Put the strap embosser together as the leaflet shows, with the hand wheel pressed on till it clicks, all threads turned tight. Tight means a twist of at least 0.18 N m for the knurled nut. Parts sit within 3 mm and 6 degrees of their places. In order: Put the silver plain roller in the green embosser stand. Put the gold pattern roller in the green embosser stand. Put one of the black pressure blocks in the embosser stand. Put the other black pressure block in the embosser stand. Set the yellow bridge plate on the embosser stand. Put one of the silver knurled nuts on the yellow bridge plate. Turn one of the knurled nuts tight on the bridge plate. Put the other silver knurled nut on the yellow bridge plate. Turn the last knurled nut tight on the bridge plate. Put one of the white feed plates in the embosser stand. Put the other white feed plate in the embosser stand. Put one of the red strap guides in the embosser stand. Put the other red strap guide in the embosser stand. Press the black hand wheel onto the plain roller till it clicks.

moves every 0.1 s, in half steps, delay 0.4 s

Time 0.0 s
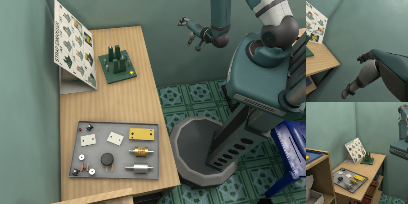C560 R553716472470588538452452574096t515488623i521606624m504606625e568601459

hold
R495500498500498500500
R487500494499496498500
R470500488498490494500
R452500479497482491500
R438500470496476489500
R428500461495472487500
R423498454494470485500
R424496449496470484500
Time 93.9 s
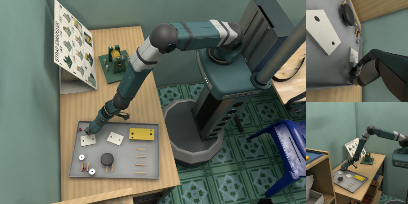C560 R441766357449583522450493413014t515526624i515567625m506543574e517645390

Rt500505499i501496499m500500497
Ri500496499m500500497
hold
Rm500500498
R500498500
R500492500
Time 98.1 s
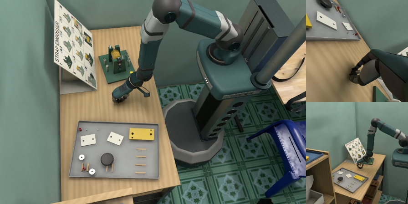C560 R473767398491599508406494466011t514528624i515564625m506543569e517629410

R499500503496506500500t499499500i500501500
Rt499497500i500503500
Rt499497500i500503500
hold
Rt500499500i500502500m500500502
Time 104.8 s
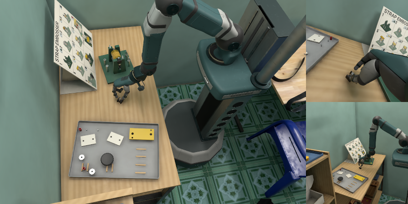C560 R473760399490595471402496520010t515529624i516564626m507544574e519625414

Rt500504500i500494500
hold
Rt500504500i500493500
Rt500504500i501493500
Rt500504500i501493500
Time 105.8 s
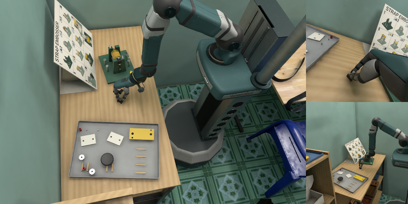C560 R473763399490595471402496520001t515534625i516556627m507544574e518628413

Rt501509498m500500497
hold
Rt501508498m500500497
hold
R500494500m500500497
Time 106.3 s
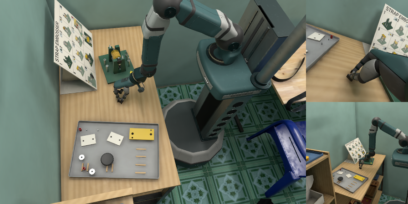C560 R473763399490595471402496520000t515534624i516554626m507544571e518628413

R500488500
R500486500t502508498m500500497
R500488500
R500492500
hold
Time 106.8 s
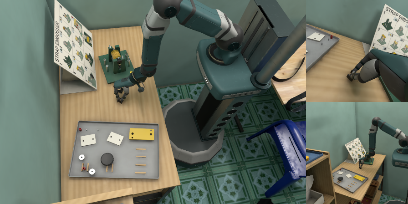C560 R473762399490595471402496520000t515535625i516555626m507544567e518627413

hold
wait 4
R499492503
R498484511500504500500
R495472534497512499500
R492460558497518499500
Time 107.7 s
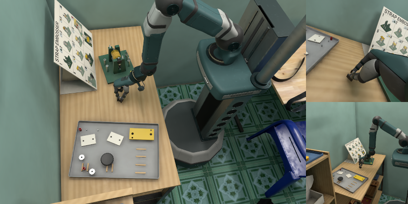C560 R473760399490595471402496520000t515534625i516554626m507544565e519625414

R488448577496524500500
R486442588495528498500
R485436593495528498500
R486432595496528500500
R487430592496528500500
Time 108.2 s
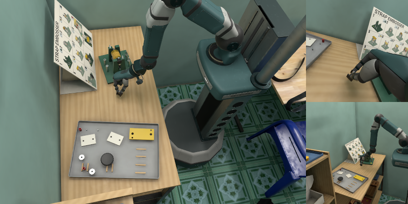C560 R472753407487595470404497529000t515534625i516554626m507544565e522620418

R487430592496528500500
R485430593496526500500
R485430593496526500500
R485436593496526500500
R487448592496526501500
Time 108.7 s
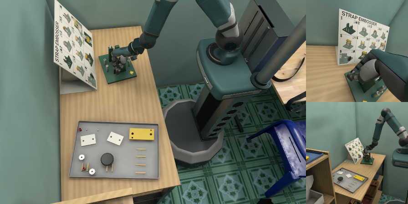C560 R468736430481593469415500552000t515534625i516554626m507544565e534607430

R487478592496524501500
R486510590496522500500
R489538574496518500500i501492498
R493548556498514501500
R499540532
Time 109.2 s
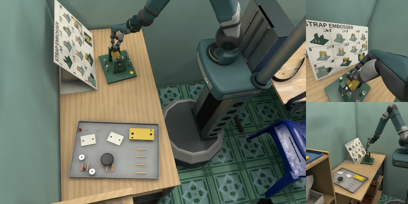C560 R464720453473591470429502571000t515534625i516554626m507544565e547599437

R502524516
R502510506
hold
hold
hold
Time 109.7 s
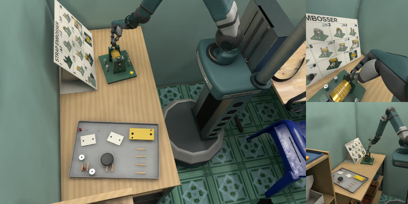C560 R462729467470591471438504579000t516535625i516555626m507544564e540605445

hold
R500500500
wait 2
R500502500499502503500
R501508502500502506500
R501512502501502508500
R500512500
R500510500
R502510499
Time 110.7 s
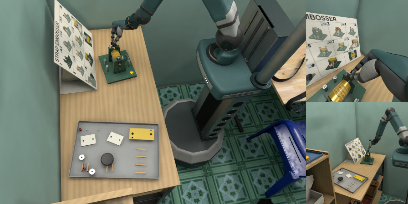C560 R462730467468590471439503579000t516535625i516555626m507544564e539606446

R502510499
R500510496
R500508494
R501506491500498500500
R501506491
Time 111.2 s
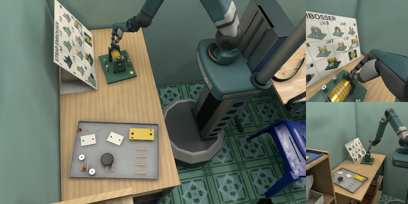C560 R462733467465589472439501580000t516535625i516555626m507544564e537608447

R500508494
R500510496
R500510496
R500512496
R500510500
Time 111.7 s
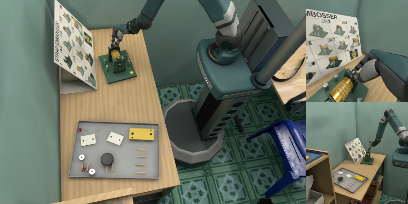C560 R462735466465589472439501579000t515534625i516555626m507544564e536609446

R500506504
hold
hold
hold
R498500501t501505499i501495499
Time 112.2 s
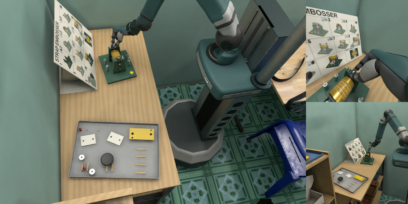C560 R462737466465589472439501579000t515535625i516555627m507544564e534611447

Rt500501500i500499500
Rt500498500i500502500
Rt500496500i499504500
Rt500493499i498514500m500500502
Ri498516500m500499505
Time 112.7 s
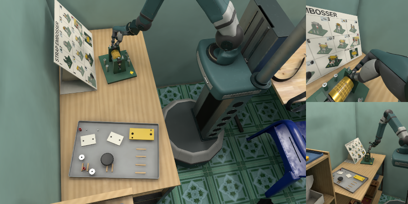C560 R461737466465589472439501579000t515534625i516555626m507544564e534611447

Rt500498499i499510498m500500506
Rt500503500i500499499
Ri501495499m499501503
hold
Rm500500502
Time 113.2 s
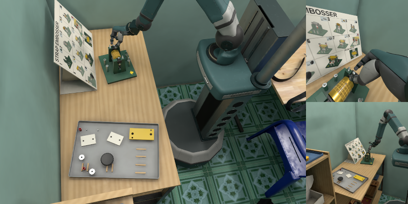C560 R461737466465589472439501579013t515527624i515567627m507543568e534611447

Rt500501500i500499500m500500502
hold
Rm500500502
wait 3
R500492500
R502484499
R504474492502496499500
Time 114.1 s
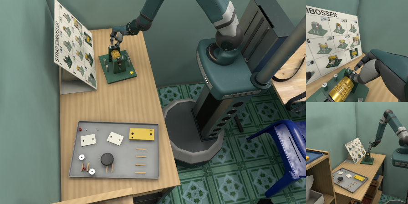C560 R461737466465589472439501579007t515531625i516563625m506544574e534611447

R506468483504492499500t500494500i500505500
R512470464510484498500t500482500i500517500
R519478446514474497500t500476500i500524500
R521484435518470496500
R521486430518468496500
R522492428518466498500
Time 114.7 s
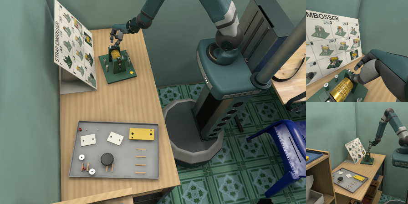C560 R462732465466590472437500577008t515530625i516563625m506544574e537607445

R522498428518466498500t500498500
R521506430518466498500
R521516430518466498500
R521520430516466498500
R521522430516466498500
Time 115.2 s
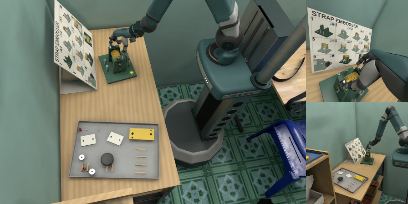C560 R468728450475595479419492558044t515507625i516587626m506544574e542602438

R524522432517466500500
R522522432518466502500
R522522432515466501500
R522522432515466501500
R523522434516466503500
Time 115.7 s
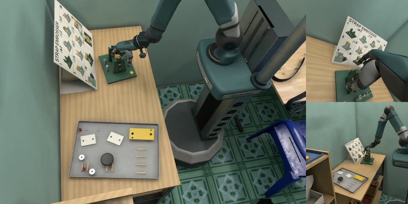C560 R474732433482598489405486528045t515505625i516587625m506544574e541602431

R523520436516466503500
R523522436516466503500
R523520434517466505500
R524522433517466505500
R525522435517466505500
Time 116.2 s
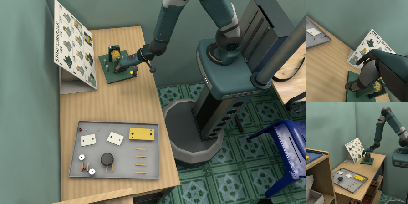C560 R480737417483598499402483496045t515505625i516587625m506544574e537605423

R524522438517466505500
R524520438515466505500
R524520438515466505500
R524520438515466507500
R526522437515466507500
